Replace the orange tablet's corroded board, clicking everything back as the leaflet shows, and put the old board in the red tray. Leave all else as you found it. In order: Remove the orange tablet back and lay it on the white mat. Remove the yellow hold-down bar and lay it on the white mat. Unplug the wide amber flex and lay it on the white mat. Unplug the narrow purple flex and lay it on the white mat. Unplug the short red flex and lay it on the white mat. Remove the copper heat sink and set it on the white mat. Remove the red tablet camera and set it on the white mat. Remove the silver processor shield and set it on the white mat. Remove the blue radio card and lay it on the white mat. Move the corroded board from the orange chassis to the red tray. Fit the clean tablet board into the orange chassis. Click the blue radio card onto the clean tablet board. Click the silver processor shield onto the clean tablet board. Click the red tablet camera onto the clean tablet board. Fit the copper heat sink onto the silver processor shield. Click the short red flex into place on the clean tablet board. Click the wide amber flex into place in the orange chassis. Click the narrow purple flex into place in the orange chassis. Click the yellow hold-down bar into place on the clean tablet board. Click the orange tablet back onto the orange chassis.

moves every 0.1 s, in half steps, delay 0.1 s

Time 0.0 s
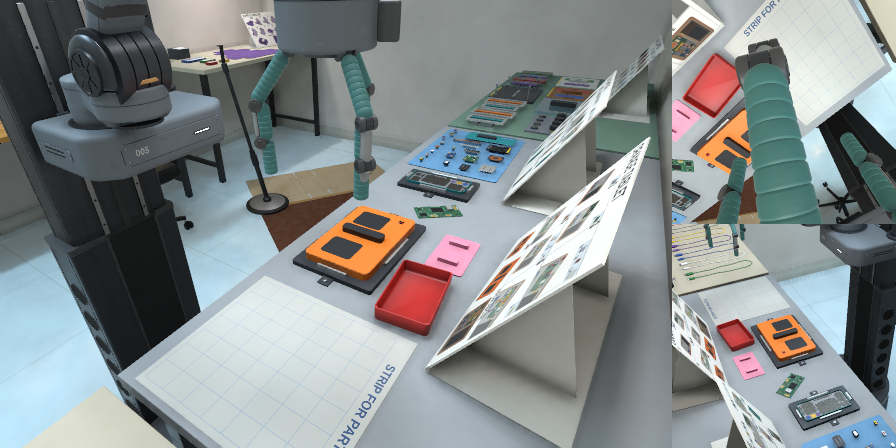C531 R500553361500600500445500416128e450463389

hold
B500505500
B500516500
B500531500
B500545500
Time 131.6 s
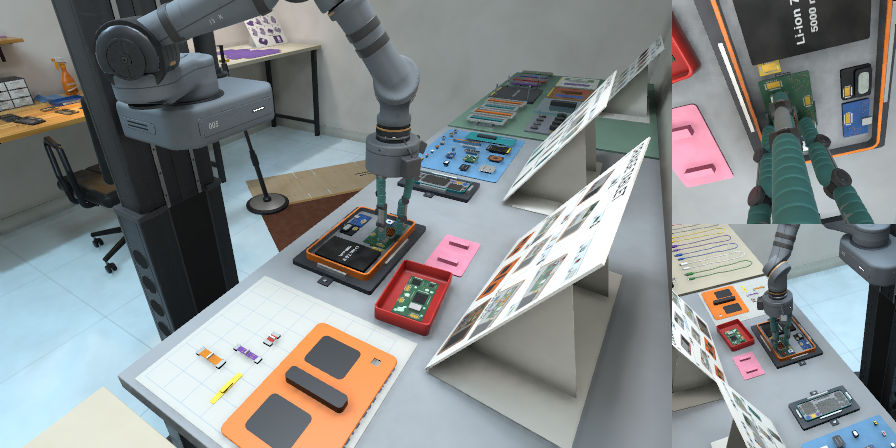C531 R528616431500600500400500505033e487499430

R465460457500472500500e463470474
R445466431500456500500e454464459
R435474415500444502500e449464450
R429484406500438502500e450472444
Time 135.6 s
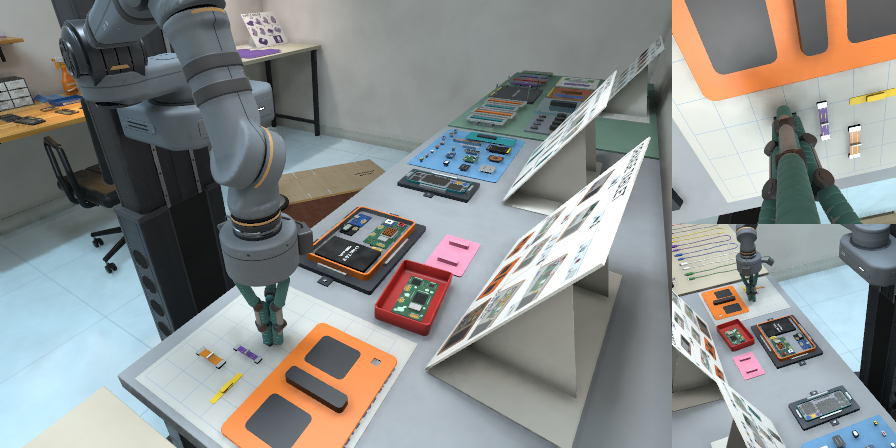C531 R476622363500600500494500400003e452499385

R500498500
R500494500
R500484500
R500474500
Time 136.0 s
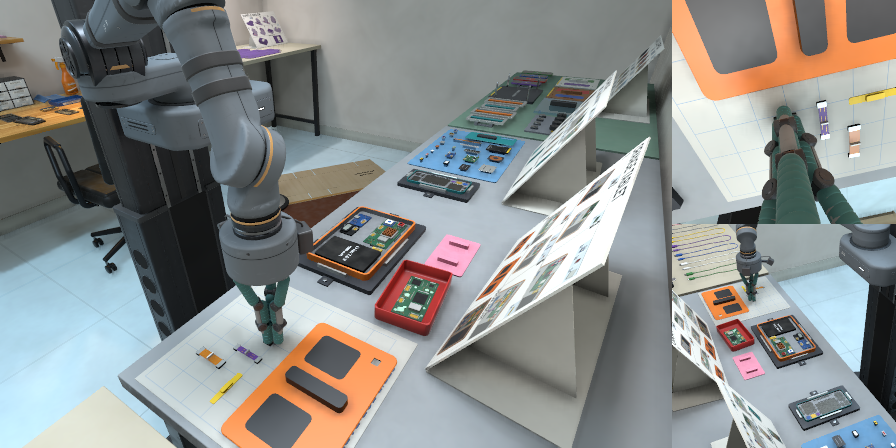C531 R476622363500600500494500400003e452499385

R500476500
hold
hold
hold
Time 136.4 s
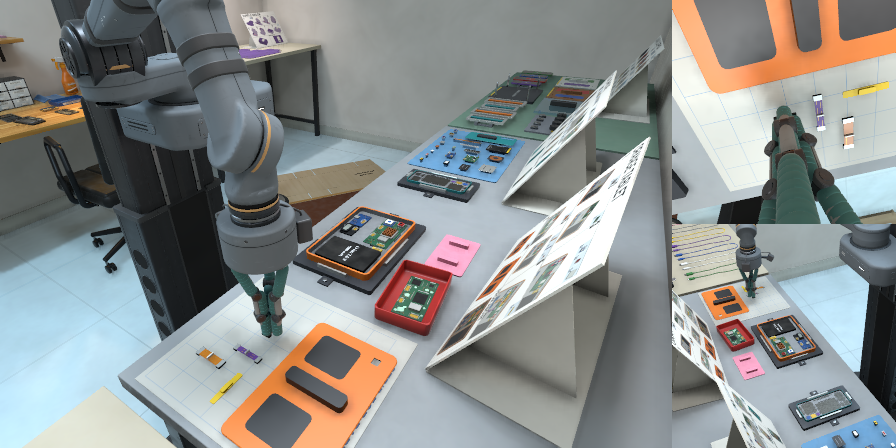C531 R476617363500600500494500400003e451496386

R500500500
R501492504
R506480509
R520468524
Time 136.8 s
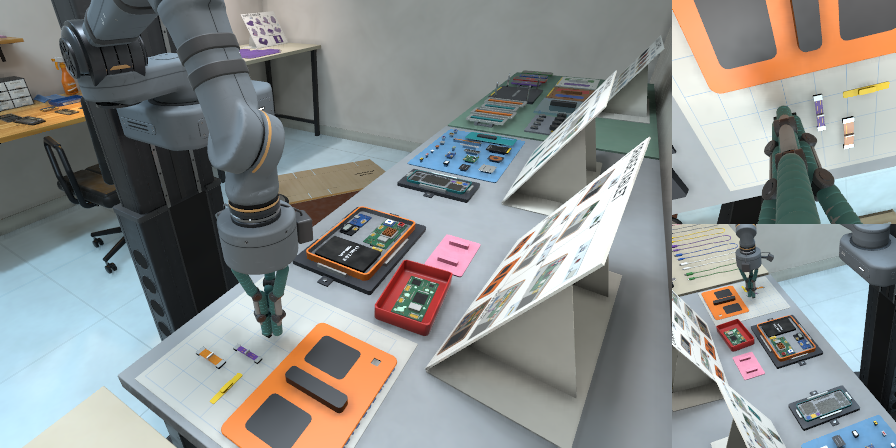C531 R476617363500600500494500400003e451495387

R540462546
R557464567
R569472583
R575480591500500502500e547488559
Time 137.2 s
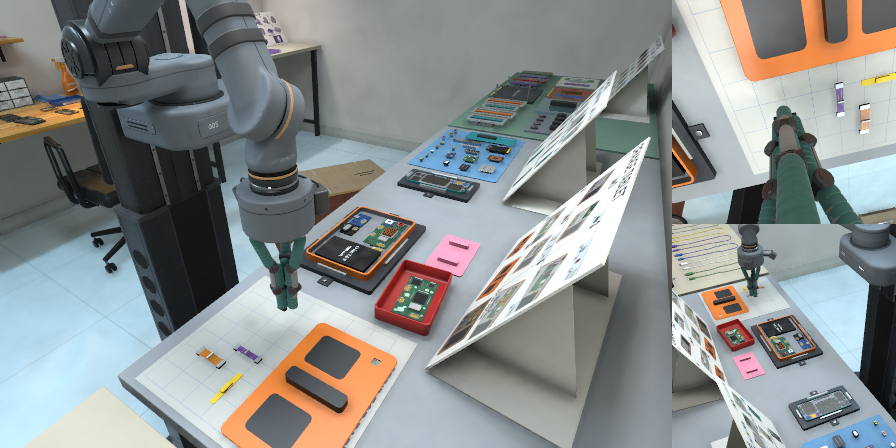C531 R483610372501600500494500400003e454489394

R577488593
R579494594
R577502593
R577508591
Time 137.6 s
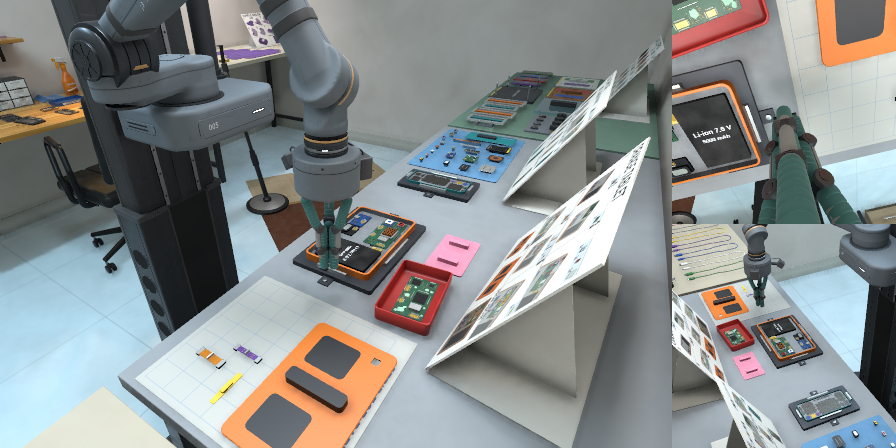C531 R500606392499600499494499400003e466487407

R577512591
R574518588
R564528580
R549534559e536534533
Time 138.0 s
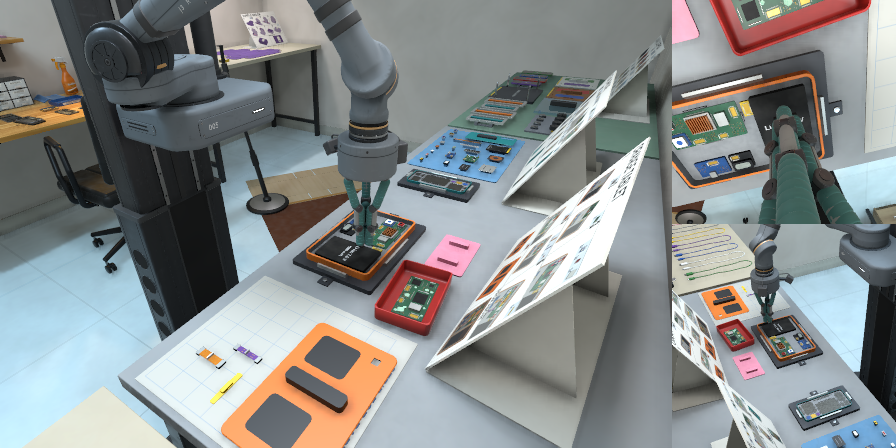C531 R516609412499600500494500400003e479490418

R528532532e521532518
R511524514
hold
hold
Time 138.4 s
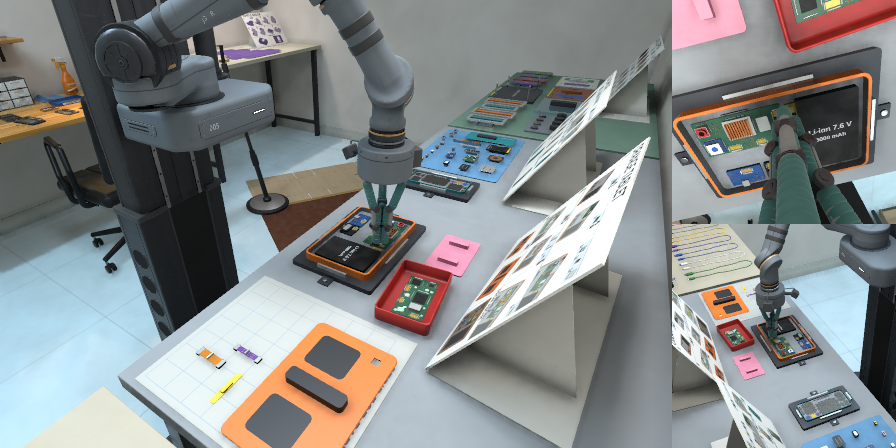C531 R523616420499600500494500400003e485497423

hold
R500500500
R500504500
R500510500
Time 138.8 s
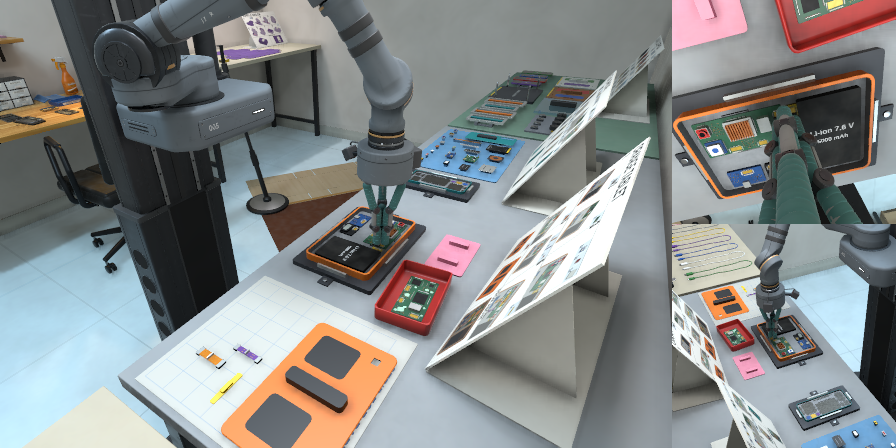C531 R523616421500600500494500400003e485497423

R500514498
R500514498
R500512498
R498514500
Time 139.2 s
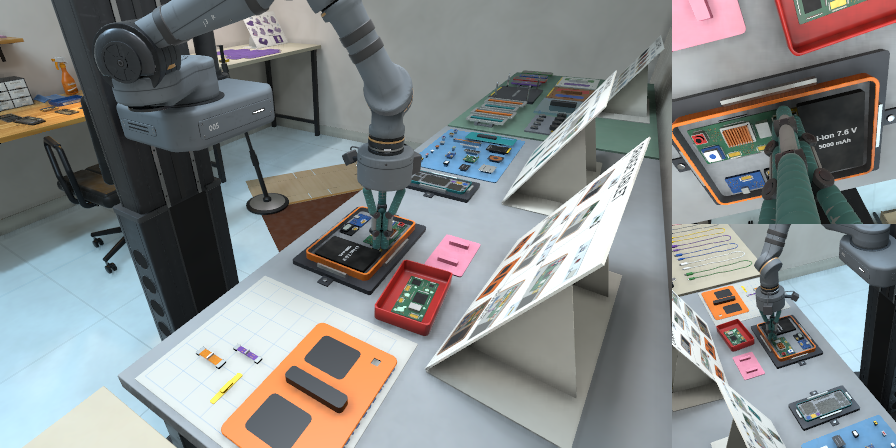C531 R523618420500600500494500400003e486499423

R498516500
R498516500500500500500
hold
hold
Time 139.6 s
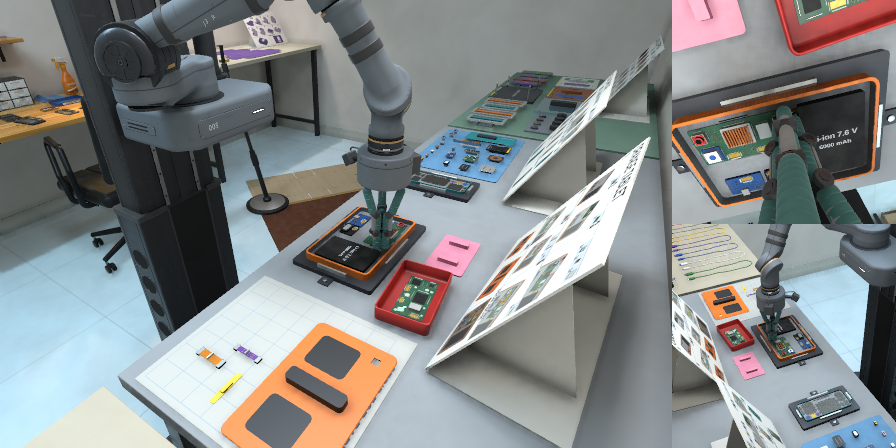C531 R523618420500600499494499400003e486499423

R498516499
R498518499
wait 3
R498512499
R498506500
R498500500
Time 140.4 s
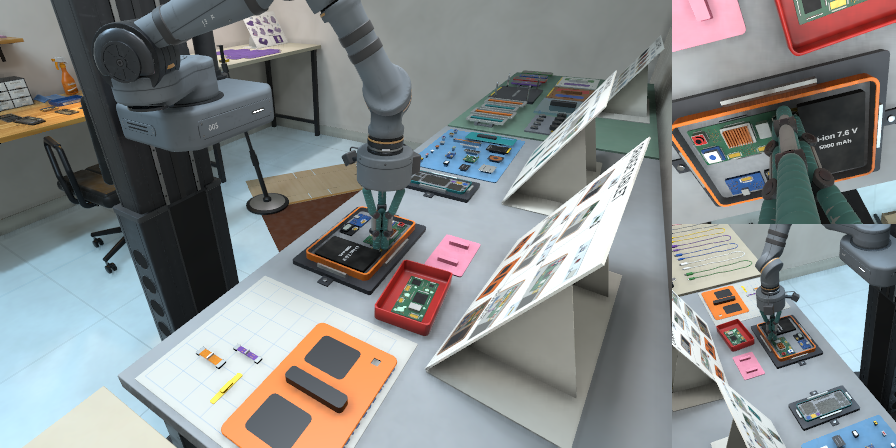C531 R523618420500600499494499400003e486499423

R498494500
R500490500
R500488500
R502486500
